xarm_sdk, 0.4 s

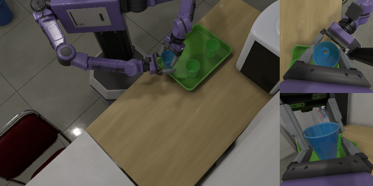R 315 405 116, -18 98 -14, 98 18 0, 94. L 321 386 162, 30 -36 -88, -77 -64 0, 73. Camera 1024 389 1432, -38 -11 -92, 0 99 -11
right.set_servo_cartesian([315.5, 404.5, 115.9, 179.6, -82.2, 100.6])
right.set_gripper_position(850)
left.set_servo_cartesian([320.9, 385.9, 162.4, 179.9, -28.0, -49.9])
left.set_gripper_position(662)

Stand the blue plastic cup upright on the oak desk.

right.set_servo_cartesian([326.8, 320.8, 127.5, 195.7, -80.6, 82.0])
left.set_servo_cartesian([361.2, 424.4, 210.0, 179.8, -28.1, -39.3])
left.set_gripper_position(633)
